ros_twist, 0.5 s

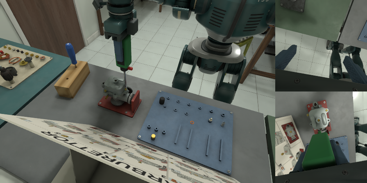R 461 -322 263, 1 0 -100, -100 2 -1, 42. L 331 366 307, 0 0 -100, 0 -100 0, 110. Base. Camera 861 -113 563, -63 -25 -73, -37 93 0

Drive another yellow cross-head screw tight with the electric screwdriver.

right_twist: {linear: {x: 0.001, y: -0.003, z: -0.012}, angular: {x: 0.00, y: 0.02, z: 0.02}}
right_gripper: {position: 0.032}
left_twist: {linear: {x: 0.000, y: 0.000, z: 0.000}, angular: {x: 0.00, y: 0.00, z: 0.00}}
left_gripper: {position: 0.110}
cmd_vel: {linear: {x: 0.000, y: 0.000}, angular: {z: 0.000}}
